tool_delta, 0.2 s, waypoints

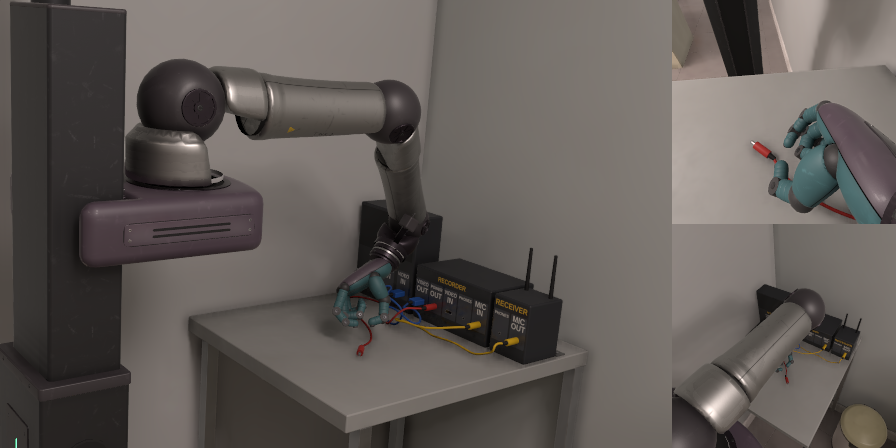R 86 523 1480, 16 85 -51, -98 8 -18, 8, tips 17 31 107, 18 63 108, 6 43 74, -10 40 66, -22 39 59. Base. Camera 556, 2 22 98, 100 -7 0

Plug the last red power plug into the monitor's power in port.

R502504516497497497501t500500500i499500500m500500500r500500500l500500500 B500500500
